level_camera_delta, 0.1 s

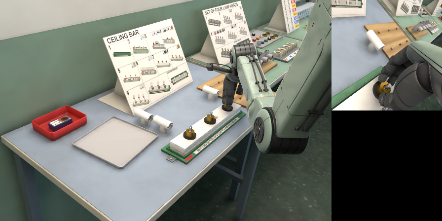R 271 554 1036, 0 100 0, 24 0 97, 20, tips 14 35 148, 32 72 149, 8 78 150, -13 51 69. Base. Camera 624, 4 50 86, 100 -7 0

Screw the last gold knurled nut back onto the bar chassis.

R501500500500500500502t500498500i499502500m500503500r500500500
